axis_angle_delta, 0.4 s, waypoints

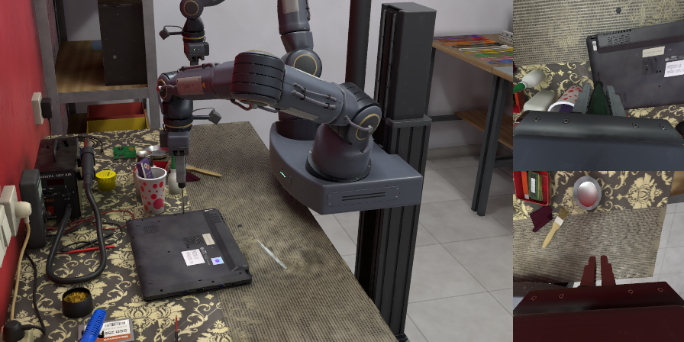R 341 -378 233, 0 0 -100, 0 -100 0, 8. L 446 90 130, 0 0 -100, 16 99 0, 26. Base. Camera 588 1452 747, -22 -89 -41, -97 23 1

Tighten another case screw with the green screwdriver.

right position: 0.0 0.0 -0.1; gripper: 0.9
left position: -0.1 0.1 0.1; rotation: 0.00 -0.01 1.00 50.5; gripper: 0.0
base: 0.0 0.0 0.0
